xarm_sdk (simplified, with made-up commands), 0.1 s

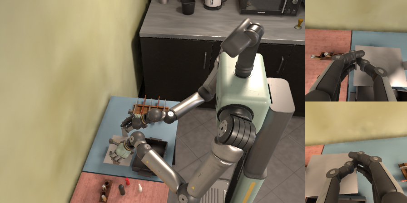R 625 -81 981, 81 -1 -58, -1 -100 -1, 0, tips 0 -2 141, 23 -8 139, 0 8 147, -23 5 145. L 634 123 982, 63 1 -78, -2 -100 -3, 0, tips 0 8 144, 23 10 139, 0 -6 147, -23 -6 147. Base. Camera 233 844 2208, 15 -68 -72, -98 -17 -5
right.set_servo_cartesian([624.9, -81.2, 981.5, -179.4, -54.3, -1.2])
right.set_gripper_position(0)
right.move_thumb(0.0, -2.4, 141.2)
right.move_index(23.0, -8.1, 138.9)
right.move_middle(0.0, 7.6, 146.6)
right.move_ring(-23.0, 5.3, 145.5)
left.set_servo_cartesian([634.4, 123.0, 982.2, -177.7, -39.1, -2.6])
left.set_gripper_position(0)
left.move_thumb(0.0, 8.0, 143.6)
left.move_index(23.0, 10.3, 139.0)
left.move_middle(0.0, -6.4, 147.1)
left.move_ring(-23.0, -6.5, 147.1)
base.move(0.0, 0.0, 0.0)

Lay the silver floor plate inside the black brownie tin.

right.set_servo_cartesian([575.9, -84.1, 979.7, -177.9, -53.6, -3.9])
right.set_gripper_position(3)
right.move_thumb(0.0, 19.2, 126.3)
right.move_index(23.0, -8.4, 138.7)
right.move_middle(0.0, -10.6, 137.2)
right.move_ring(-23.0, -9.8, 137.4)
left.set_servo_cartesian([589.4, 119.3, 983.6, -177.8, -38.8, -3.2])
left.move_thumb(0.0, -19.4, 125.9)
left.move_index(23.0, 11.0, 138.2)
left.move_middle(0.0, 13.1, 136.9)
left.move_ring(-23.0, 13.3, 136.8)
base.move(0.0, 0.1, 0.0)
